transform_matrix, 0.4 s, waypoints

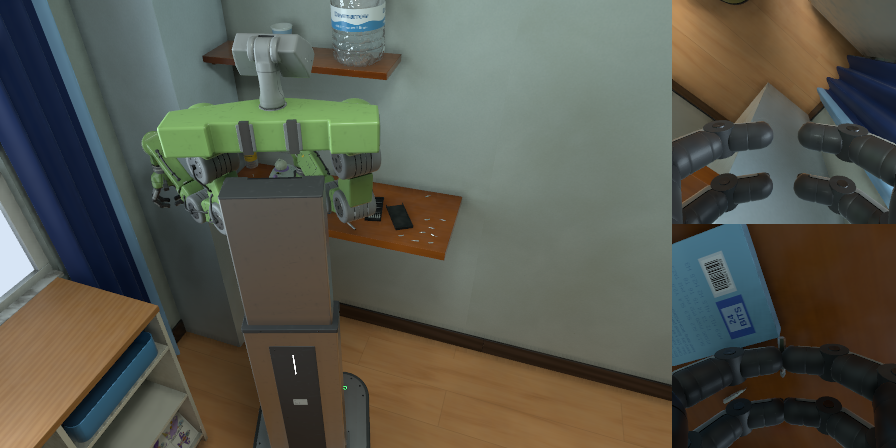R 528 8 954, 5 0 -100, -81 59 -4, 0, tips 18 -7 130, 18 6 131, -18 5 130, -18 -6 130. L 368 485 1069, 1 0 -100, -34 94 0, 14, tips 18 15 131, 18 -14 130, -18 -14 130, -18 15 130. Base. Camera -1094 -211 2093, 79 5 -61, 3 -100 -4
right matrix: -0.585 -0.809 0.049 0.528 -0.810 0.586 -0.004 0.008 -0.025 -0.042 -0.999 0.954; gripper: 0.000; thumb: 0.018 -0.007 0.130; index: 0.018 0.006 0.131; middle: -0.018 0.005 0.130; ring: -0.018 -0.006 0.130
left matrix: -0.941 -0.339 0.007 0.368 -0.339 0.941 -0.003 0.485 -0.006 -0.005 -1.000 1.069; gripper: 0.014; thumb: 0.018 0.015 0.131; index: 0.018 -0.014 0.130; middle: -0.018 -0.014 0.130; ring: -0.018 0.015 0.130
base: 0.000 0.000 0.000

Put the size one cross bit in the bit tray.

right matrix: -0.849 -0.504 0.158 0.537 -0.513 0.858 -0.014 -0.099 -0.128 -0.093 -0.987 0.966; thumb: 0.018 -0.003 0.127; index: 0.018 -0.001 0.126; middle: -0.018 -0.001 0.126; ring: -0.018 0.001 0.125
left matrix: -0.941 -0.339 0.007 0.368 -0.339 0.941 -0.001 0.485 -0.006 -0.004 -1.000 1.069; thumb: 0.018 0.016 0.130; index: 0.018 -0.015 0.130; middle: -0.018 -0.015 0.130
